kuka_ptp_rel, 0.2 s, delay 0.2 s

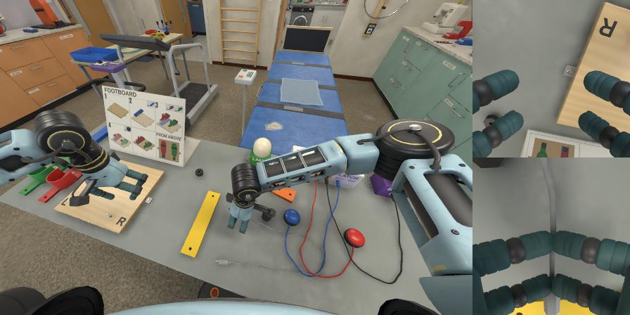R joints 92 19 -111 115 -98 70 118, 332 -11 51, 0 1 -100, -94 34 0, 0, tips 19 -5 109, 19 7 109, -19 7 107, -19 -7 107. L joints 114 90 -109 133 -86 93 134, 342 322 181, 0 -1 -100, -1 100 -1, 44, tips 19 30 114, 19 -30 114, -19 -30 114, -19 30 114. Torso joints 690. Base. Camera 131 4 587, 66 2 -75, 3 -100 0

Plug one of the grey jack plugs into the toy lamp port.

R: PTP_REL {A1 1.28, A2 2.00, A3 1.52, A4 -1.69, A5 2.85, A6 2.06, A7 9.17}
R: SET_thumb({thumb_x 0.0, thumb_y 3.1, thumb_z -3.0})
R: SET_index({index_x 0.0, index_y -3.1, index_z -5.0})
R: SET_middle({middle_x 0.0, middle_y -3.0, middle_z -5.0})
R: SET_ring({ring_x 0.0, ring_y 3.0, ring_z -4.9})
L: PTP_REL {A1 0.01, A2 -0.04, A3 -0.10, A4 -0.09, A5 -0.04, A6 -0.07, A7 -0.05}
L: GRIP(43.6)
